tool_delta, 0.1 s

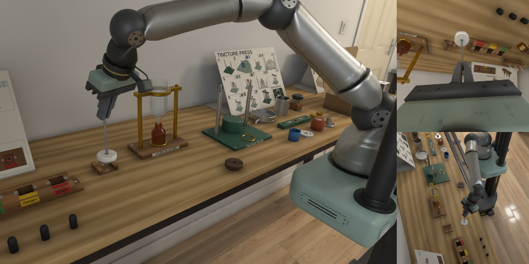R -213 279 689, -35 91 21, -52 -1 -86, 5. Camera 1353, 2 42 91, 100 -6 0

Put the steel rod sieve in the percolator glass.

R481460465500500500495
